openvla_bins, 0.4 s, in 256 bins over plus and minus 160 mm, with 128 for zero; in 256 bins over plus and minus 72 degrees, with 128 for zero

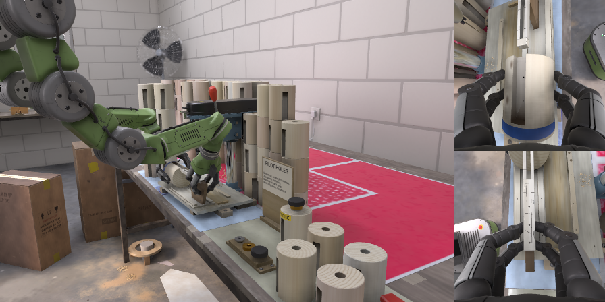R -88 123 1202, -23 76 61, 87 -12 47, 4, tips 18 -9 144, 18 11 145, -18 11 144, -18 -10 145. L -188 89 1383, 51 85 -13, -82 44 -35, 73, tips 19 44 146, 18 -45 146, -18 -45 146, -18 44 146. Base. Camera 466, -2 -98 -22

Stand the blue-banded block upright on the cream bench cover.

128 128 128 128 128 128 0 128 128 128 128 128 128 128 128 128 128 128 128 127 127 128 128 128 128 118 128 128 128 128 128 128 128 128 128 128 128 128 128 128 128
